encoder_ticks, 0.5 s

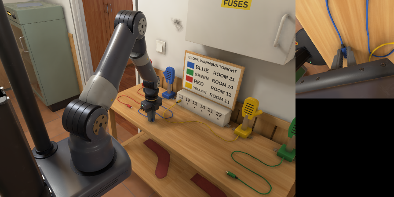R joints -20 55 92 0 34 111, 473 149 15, -1 0 -100, 100 -2 -1, 13. Torso joints 548. Base. Camera -135 -523 699, 56 64 -52, 75 -66 -1
1824,2672,3094,2049,2429,3310,13,548,0,0,2048

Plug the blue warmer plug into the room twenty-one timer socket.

1897,2607,3066,2050,2521,3018,0,548,0,0,2048
